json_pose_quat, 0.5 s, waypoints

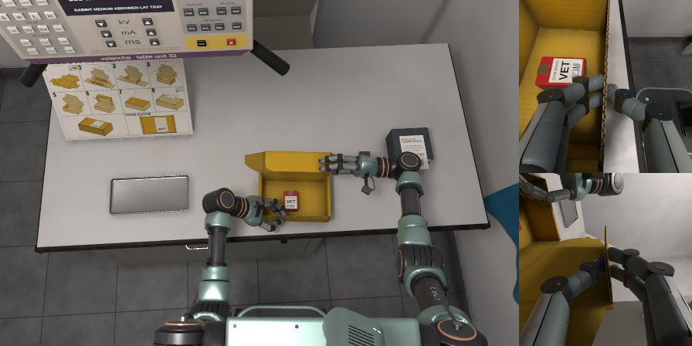R 561 -82 989, 1 100 0, 1 0 100, 0, tips 0 -5 145, 12 8 146, -12 10 147. L 446 38 850, 0 -74 -67, -100 1 -1, 0, tips 0 7 145, 12 -7 146, -12 -7 146. Base. Camera 98 109 2234, 33 -1 -94, 1 -100 1
{"right": {"position": [0.561, -0.082, 0.989], "rotation": [0.001, 0.005, 0.706, 0.709], "gripper": 0.000, "thumb": [0.000, -0.005, 0.145], "index": [0.012, 0.008, 0.146], "middle": [-0.012, 0.010, 0.147]}, "left": {"position": [0.446, 0.038, 0.850], "rotation": [0.288, 0.642, -0.650, 0.288], "gripper": 0.000, "thumb": [0.000, 0.007, 0.145], "index": [0.012, -0.007, 0.146], "middle": [-0.012, -0.007, 0.146]}, "base": [0.000, 0.000, 0.000]}

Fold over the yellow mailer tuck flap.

{"right": {"position": [0.551, -0.081, 1.008], "rotation": [-0.126, 0.134, 0.695, 0.695], "thumb": [0.000, 0.015, 0.134], "index": [0.012, -0.010, 0.137], "middle": [-0.012, -0.010, 0.138]}, "left": {"position": [0.446, 0.038, 0.848], "rotation": [0.288, 0.642, -0.650, 0.286], "thumb": [0.000, -0.014, 0.132], "index": [0.012, 0.008, 0.138], "middle": [-0.012, 0.009, 0.137]}}
